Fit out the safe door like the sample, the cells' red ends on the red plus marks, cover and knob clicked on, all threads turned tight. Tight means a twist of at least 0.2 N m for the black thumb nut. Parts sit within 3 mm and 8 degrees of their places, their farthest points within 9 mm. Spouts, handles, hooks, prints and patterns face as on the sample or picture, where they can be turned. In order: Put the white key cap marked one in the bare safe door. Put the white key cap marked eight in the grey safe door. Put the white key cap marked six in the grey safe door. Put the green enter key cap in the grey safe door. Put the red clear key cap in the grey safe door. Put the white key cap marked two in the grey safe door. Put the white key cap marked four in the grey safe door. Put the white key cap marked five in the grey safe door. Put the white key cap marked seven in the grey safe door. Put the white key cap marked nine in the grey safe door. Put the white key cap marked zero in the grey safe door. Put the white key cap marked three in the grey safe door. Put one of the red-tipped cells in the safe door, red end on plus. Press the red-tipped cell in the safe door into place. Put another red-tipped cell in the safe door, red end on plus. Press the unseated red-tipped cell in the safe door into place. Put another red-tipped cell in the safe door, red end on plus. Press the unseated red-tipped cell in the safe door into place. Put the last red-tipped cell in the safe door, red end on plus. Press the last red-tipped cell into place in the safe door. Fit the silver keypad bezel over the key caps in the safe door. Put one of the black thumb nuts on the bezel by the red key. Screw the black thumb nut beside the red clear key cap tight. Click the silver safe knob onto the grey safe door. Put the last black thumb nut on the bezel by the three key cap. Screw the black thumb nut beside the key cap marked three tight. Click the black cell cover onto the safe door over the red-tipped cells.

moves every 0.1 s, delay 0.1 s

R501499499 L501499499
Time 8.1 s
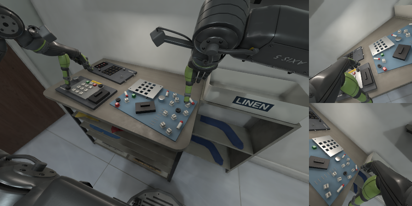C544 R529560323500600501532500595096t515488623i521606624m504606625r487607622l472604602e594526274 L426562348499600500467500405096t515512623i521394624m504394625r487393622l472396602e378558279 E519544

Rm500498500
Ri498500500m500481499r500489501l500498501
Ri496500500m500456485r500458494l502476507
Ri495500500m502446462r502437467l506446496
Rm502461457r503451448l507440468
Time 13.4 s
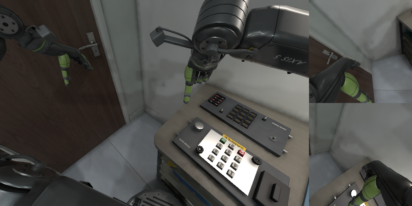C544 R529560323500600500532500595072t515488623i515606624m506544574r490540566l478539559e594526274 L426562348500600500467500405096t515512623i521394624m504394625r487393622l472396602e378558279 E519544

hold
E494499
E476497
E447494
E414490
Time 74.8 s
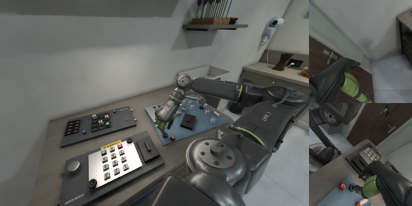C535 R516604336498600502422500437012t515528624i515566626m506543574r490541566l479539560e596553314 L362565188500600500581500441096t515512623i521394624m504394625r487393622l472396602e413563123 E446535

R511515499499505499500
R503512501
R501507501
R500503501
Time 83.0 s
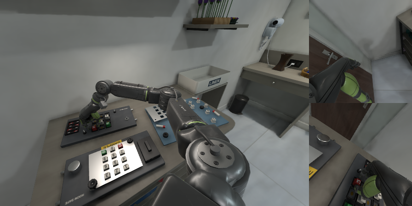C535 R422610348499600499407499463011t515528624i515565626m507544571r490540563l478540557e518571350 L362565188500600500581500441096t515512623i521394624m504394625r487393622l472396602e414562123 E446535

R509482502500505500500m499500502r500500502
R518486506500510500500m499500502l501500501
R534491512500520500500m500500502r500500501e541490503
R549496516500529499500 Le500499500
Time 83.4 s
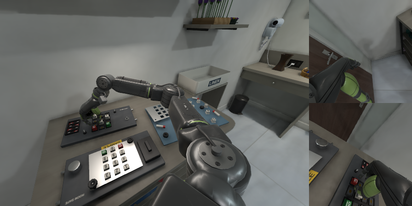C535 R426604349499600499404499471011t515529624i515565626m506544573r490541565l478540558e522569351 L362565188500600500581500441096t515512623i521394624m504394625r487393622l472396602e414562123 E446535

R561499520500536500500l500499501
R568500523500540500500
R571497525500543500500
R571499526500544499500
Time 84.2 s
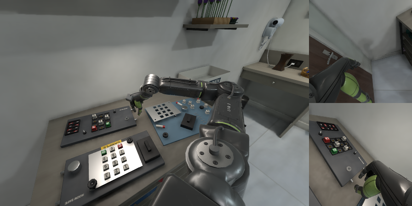C535 R480603369499600500435499576011t515529624i515566626m507544574r490541566l479539560e573560338 L362565188500600500581500441096t515512623i521394624m504394625r487393622l472396602e414562123 E446535

R570500530500544499500e526493479
R570500531499544499500e520496482
R569499532499544499500e514499487
R569500532499544499500
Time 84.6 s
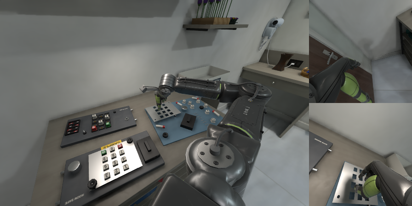C535 R510603382499600500494500600011t515529624i515566626m507544574r490541566l479539560e585556329 L362565188500600500581500441096t515512623i521394624m504394625r487393622l472396602e413563123 E446535

R569500533500544499500
R569500533500544499500
R569500533500544499500
R568500534500544499500
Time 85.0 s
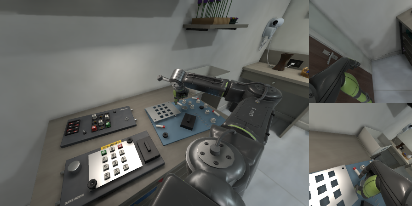C535 R540603395499600501555500583011t515529624i515566626m507544574r490541566l479539560e587556326 L362565188500600500581500441096t515512623i521394624m504394625r487393622l472396602e413563123 E446535

R565500534500543499500
R560500532500540500500
R549503526500533500500
R537508520500525500500
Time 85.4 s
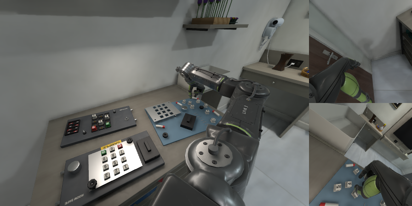C535 R568603409499600501593501536011t515529624i515566626m507544574r490541566l479539560e581557331 L362565188500600500581500441096t515512623i521394624m504394625r487393622l472396602e413563123 E446535

R521513512499515499500
R509516506499507499500
R502513502500503500500
R499508500
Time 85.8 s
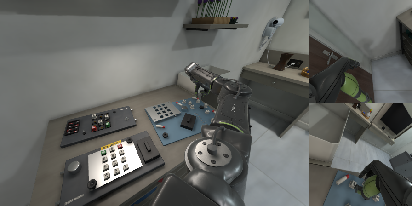C535 R580608415499600500599501511011t515529624i515566626m507544574r490541566l479539560e574559337 L362565188500600500581500441096t515512623i521394624m504394625r487393622l472396602e413563122 E446535

hold
hold
hold
hold
hold
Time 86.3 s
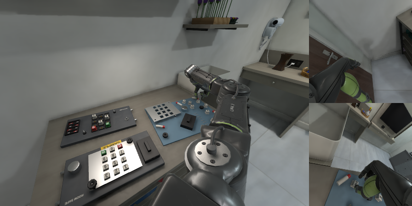C535 R580610415499600501600501510011t515529624i515566626m507544574r490541566l479539560e574560337 L362565188500600500581500441096t515512623i521394624m504394625r487393622l472396602e413563122 E446535

R497499500
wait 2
R499499499
hold
Rt499498500i500501500
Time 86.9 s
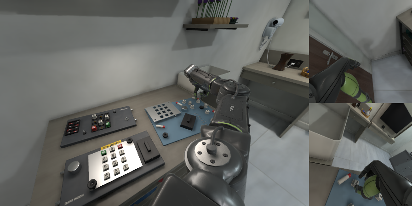C535 R579610415499600501599501510011t515529624i515566626m507544574r490541566l479539560e574560337 L362565188500600499581500441096t515512623i521394624m504394625r487393622l472396602e413563122 E446535

R499502499500499499500
R499505499500497500500t500499500
R499508499
R500509499
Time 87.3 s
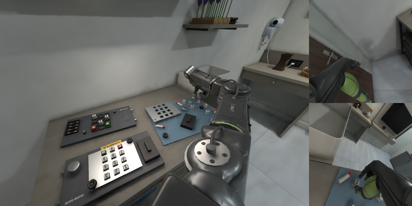C535 R579612415499600501599501512013t515527624i515566626m507544574r490541566l479539560e575560337 L362565188500600499581500441096t515512623i521394624m504394625r487393622l472396602e413563122 E446535

R499507500
hold
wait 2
Rt500505500i500494500
hold
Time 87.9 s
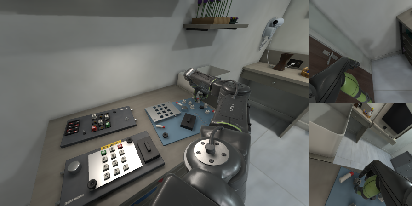C535 R579615415499600501599501513013t515527624i515566626m507544574r490541566l479539560e575560337 L362565188500600500581500441096t515512623i521394624m504394625r487393622l472396602e413563122 E446535

Rt500504500i501494500
Rt500504500i501493500
Rt500503499i501495498
Rt500507498i501491497m500500497r500500498l500501498
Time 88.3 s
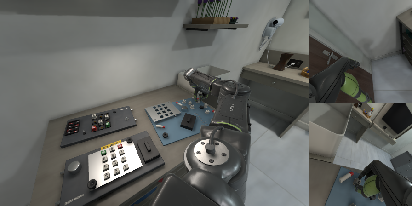C535 R579614415499600501599501513007t515531625i516561626m507544574r490541566l479539560e575560337 L362565188500600500581500441096t515512623i521394624m504394625r487393622l472396602e413563122 E446535

Rt501512496i502489495r500500497l501500497
Rm500500497l501501497
Rt502512497i502489497m500500497r500500497l501501497
R499495499t501512497m500500497r500500497
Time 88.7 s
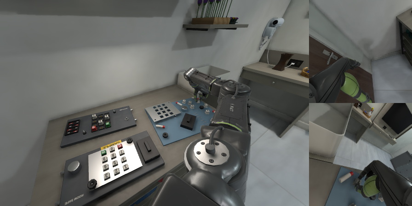C535 R579615415499600501599501513005t515532624i516560625m507544571r490540563l479539557e575560337 L362565188500600500581500441096t515512623i521394624m504394625r487393622l472396602e413563122 E446535

R499489499m500500497l500500498
R497481499500499499500t501511497i501488496m500500497r500500497l500500498
R491476497500497500500
R479474493500493500500i502488496m500500497r499501497l500501498
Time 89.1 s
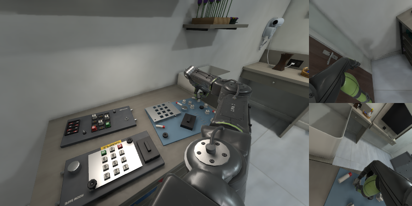C535 R579610414499600501599501513005t515532624i516560626m507544568r491540560l479540554e575559336 L362565188500600499581500441096t515512623i521394624m504394625r487393622l472396602e413563122 E446535

R467476489500489500500
R453484484500485500500m500500497l500501498
R442492481500481500500m500501498r500501498
R436497480500479500500
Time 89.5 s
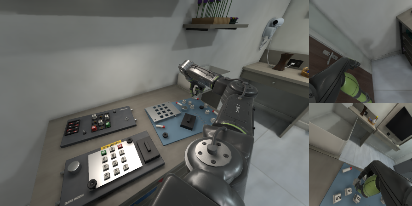C535 R565601410499600501596501528005t515532624i516560626m507544564r490541557l479541552e578558335 L362565188500600499581500441096t515512623i521394624m504394625r487393622l472396602e413562123 E446535

R434500479499478500500
R432501479499477500500
R432501480499477500500
R433500481499478500500
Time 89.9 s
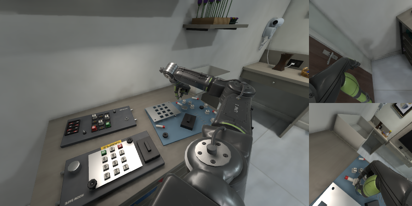C535 R538601401500600501582500558006t515532624i516560626m507545563r490542556l478542551e575559336 L362565188500600499581500441096t515512623i521394624m504394625r487393622l472396602e413562123 E446535

R433500482499478501500
R432500482500478501500e471506516 Le500500499
R433500482500478500500e467505517
R433499483500478500500e465506515
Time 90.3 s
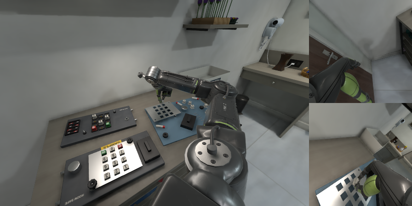C535 R509601393500600500559500581006t515532624i516560626m507545563r490542556l478542551e565562343 L362566188500600499581500441096t515512623i521394624m504394625r487393622l472396602e414563122 E446535

R433500484499478501500e461506514
R432500484499478501500e460505512
R433500485500477501500e456503510
R433500485500477500500
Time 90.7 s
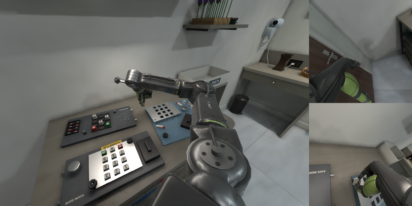C535 R480601386499600500529501596006t515532624i516560626m507545563r490542556l478542551e548564349 L362566188500600499581500441096t515512623i521394624m504394625r487393622l472396602e414562122 E446535

R433500486500478500500t502511497r500501500
R433500486500478501500
R434499487500478501500
R436499488500479501500
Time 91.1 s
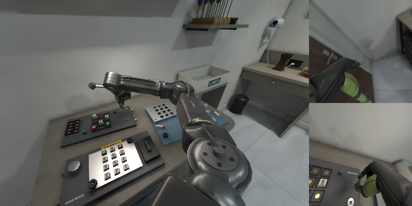C535 R451601380500600499496501600006t516532624i516560626m507545563r490543556l478542551e528566351 L362566188500600499581500441096t515512623i521394624m504394625r487393622l472396602e414562122 E446535

R441501490500481501500e460498494
R453506492501484501500
R467510495501489501500
R482516498500494501500
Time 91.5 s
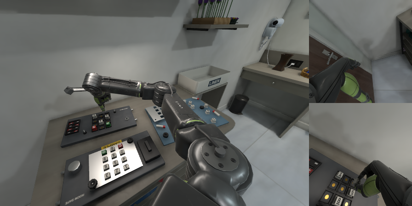C535 R426602375500600499468501595006t516532624i516560626m507545563r490543556l478542551e510566349 L362566188500600499581500441096t515512623i521394624m504394625r487393622l472396602e414562122 E446535

R493517500500497501500
R499513500
R501507500500500501500
hold
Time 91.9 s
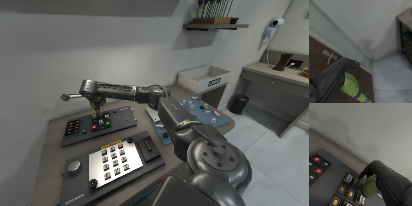C535 R420608374500600500462500592006t516532624i516560626m507545563r490543556l478542551e507569348 L362565188500600500581500441096t515512623i521394624m504394625r487393622l472396602e414562122 E446535

R502500501
hold
hold
hold
